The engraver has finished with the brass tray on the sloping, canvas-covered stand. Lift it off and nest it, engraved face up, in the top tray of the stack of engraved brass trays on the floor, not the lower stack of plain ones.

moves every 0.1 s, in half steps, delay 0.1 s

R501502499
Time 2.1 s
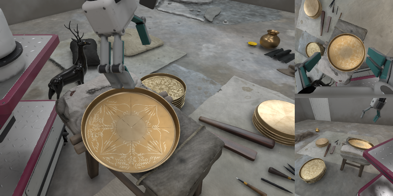C538 R496554346531594514471524407120e432422348

R509508495494494500500
R522518486485486498500
R534530475475476496500
R543540470465468494500
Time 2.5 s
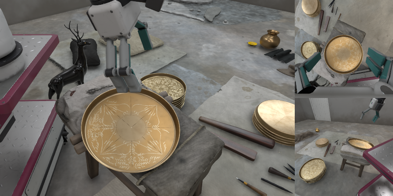C538 R497556346531594511476519405120e435423348

R546546467459464494500
R541548465458462492500
R536550462458458492500e569536481
R532548463462458491492
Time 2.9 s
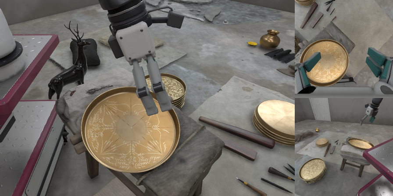C538 R508567337536593491506487401120e449429344

R530550462465454488500
R526550460471450486483
R520550463478450485500
R513550461483448481488
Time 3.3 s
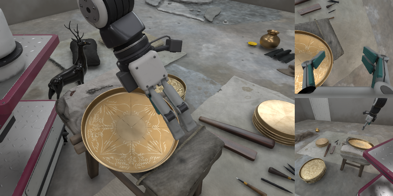C538 R514578329549586484538462415100e463438334

R500544465487448480500
R487540468491448478489
R474534475495450477500e481564390
R463526480495450477488
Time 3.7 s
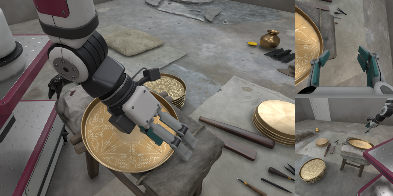C538 R513587322565576499560448439080e466453311

R453520486495452477500
R445516490497452476489
R438512491498452474500
R431510495498452474489
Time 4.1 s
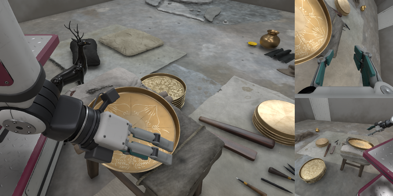C538 R504591320573566518567436461059e458465291

R428508498497452476500e445540442
R422508500497450476497e454536455
R419506500497448476500
R416506500497448476500
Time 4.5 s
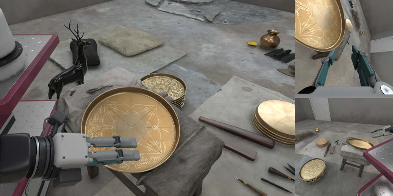C538 R486592319572551547561421491046e445474277

R412504499498446477500
R412504496501444480500
R424502493502450485500
R439502496503460489500
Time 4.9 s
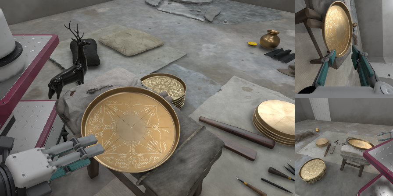C538 R468593319556540573546412513046e440480272

R462502497502476493500
hold
R497500497500496500500
R501500499
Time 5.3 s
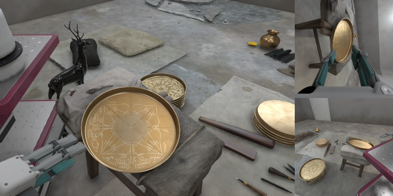C538 R461593318546537580540410519046e440483271

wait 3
R501502499
hold
hold
R503502500
R504512502506502497500
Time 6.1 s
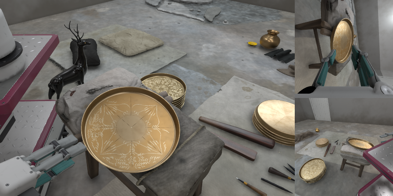C538 R461593318546537581540410519046e441483271

R503524503512504492500
R504536504519506488500
R505546509523508484500
R507554510526510481500e466618469
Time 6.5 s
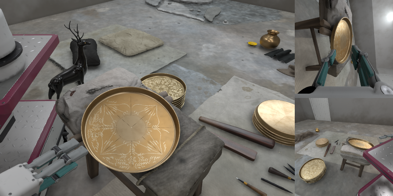C538 R462598319549528582535407511046e439494267

R508554512525510483500e460618477
R510554518526508484500
R514550522525508483500
R523536531519508488500
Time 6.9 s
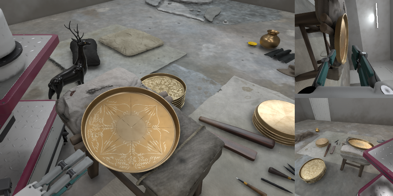C538 R463610322557504582523403489046e432520262

R528522537512506492500
R528510534504502496500
R524502530
R520498525
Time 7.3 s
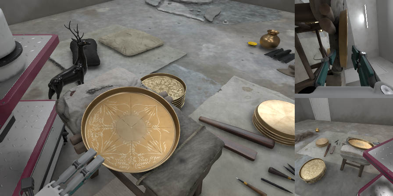C538 R469615330559491580515403479046e433534264

R516498521
R508500512
R503500503
hold
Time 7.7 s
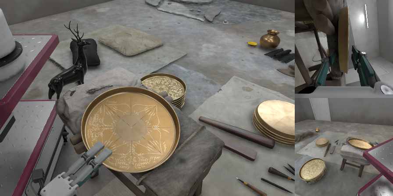C538 R472615334559492580515403479046e435535264

hold
R501500499501500501460
R501500499501500501460
R500500500500500500460
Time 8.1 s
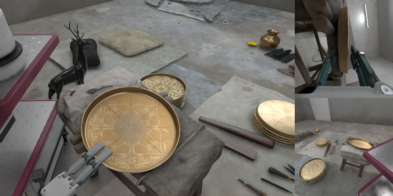C538 R472614334559492580515404479030e435534264

hold
R501498499
R504486496e493486495
R509470495
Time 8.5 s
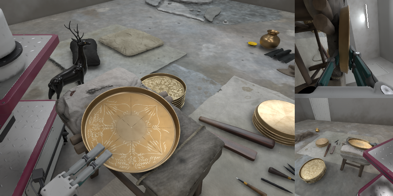C538 R472615334560492580515403480023e435534264

R519452497500498500500
R528438504500494500500
R543432518496492501500
R554434532493490504500
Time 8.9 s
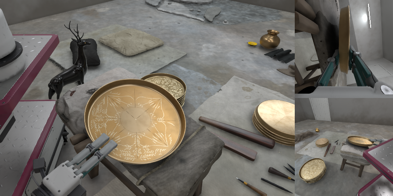C538 R477603334558498582519403484023e438522264

R560438548491488505500e553418525
R562444560490486507500
R563448570490488507500
R560456572490490507500
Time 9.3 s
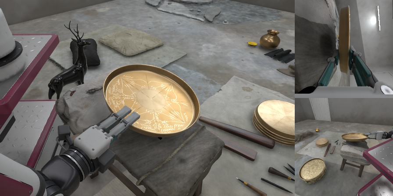C538 R490591346550512586527404498023e451501270

R561458577488490505500
R560462581488490505500e553446555
R555468582490492507500e547454555
R554468583490494507500e545456559
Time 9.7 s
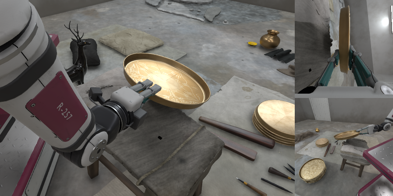C538 R503582364543526586533406512023e463485283

R554470586488496505500
R551474586488496505500
R549476590488496505500
R548478589489498502500
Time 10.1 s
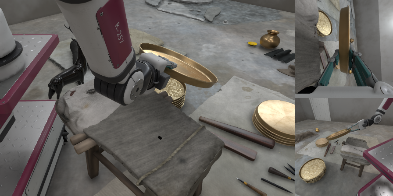C538 R514577383539540583538411525023e473473298

R548478592490498501500
R546482593490500501500
R543484596492502500500
R539486597494502500500
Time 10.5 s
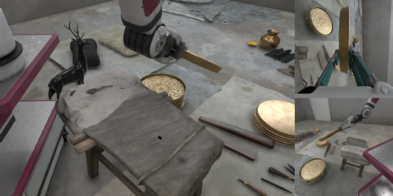C538 R523573404538551578540416536023e481465317

R536490599496504501500
R532494601496506498500e526492609
R523502603496508498500e521494621
R515508600496510498500e514500622
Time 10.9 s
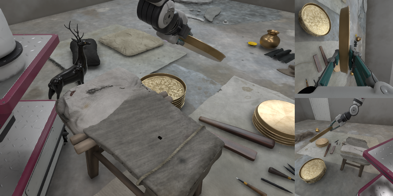C538 R530572427540557572543419540023e487461340

R509514602497514497500e508506633
R503522602497516494500e500512640
R494530597496518493500
R486536591496522493500
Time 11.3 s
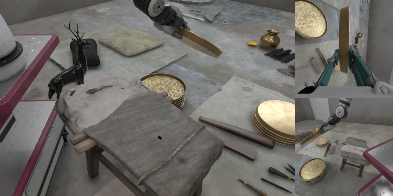C538 R530575447548559565546420539023e487460370

R472544585496522490500
R462552572498520489500
R452562563499520490500
R451566547500520492500
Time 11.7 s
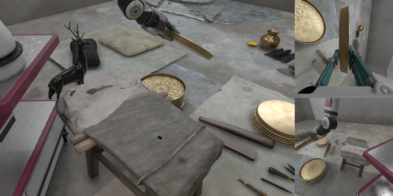C538 R522587467563559551548419534023e482468400

R444572537500516492500
R439580531501512489500
R442580525504510486500e472602579
R444582521506508486500e468610572
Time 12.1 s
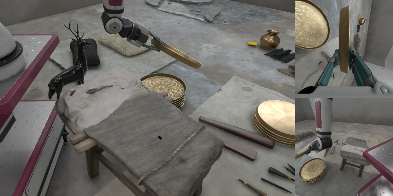C538 R509604475573555542546416529023e476485420

R445584517509506483500
R448586514512502481500
R453590513514498479500
R463586507515496478500
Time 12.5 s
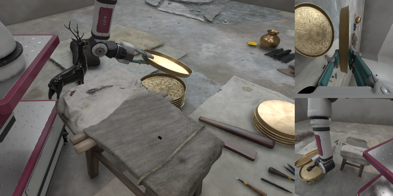C538 R497624479581542542536409521023e469510434

R474572502515494481500
R483556499513494485500
R494528497508496490500
hold
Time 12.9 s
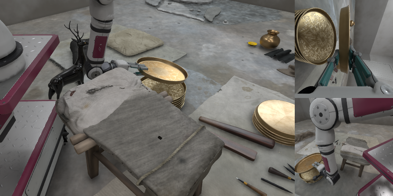C538 R492638480583529548525404514023e462535438

hold
R500496500
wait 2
R500496500
hold
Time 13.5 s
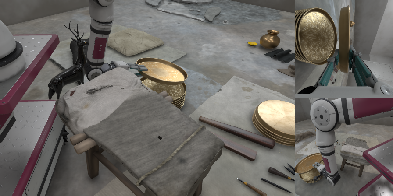C538 R492639479583528548525404514023e461537438

R500496500
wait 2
R494516500
R489536499503500494500
R486556499
R487560501503500494500
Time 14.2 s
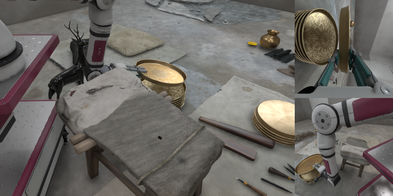C538 R491643480583527548524404514023e460541438

R492556500
R499546501
R504530502
R503524500501500499510e485526495
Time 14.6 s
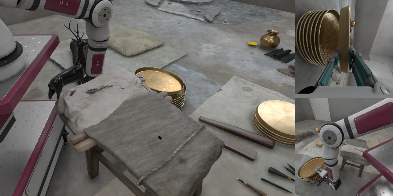C538 R489656480584526548523404513023e455554435

R504516502497500508504e499500501
R506508503491500519508
R507506502484500528500
R508508503482500530506
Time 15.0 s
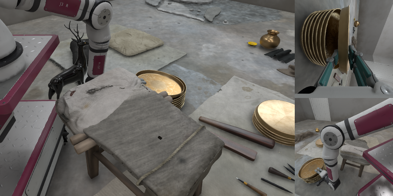C538 R490660481581534547530406517029e456553435

R508508503483500532500
R507508502483500532503
R504506502481500533500
R501502501481500533500
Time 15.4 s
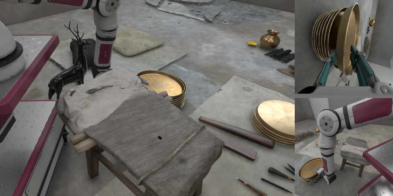C538 R492662481571558541550418529038e464542434

R499500499483500532500
R497500497484500528500
R494500497488500522500
R493500495491500517500
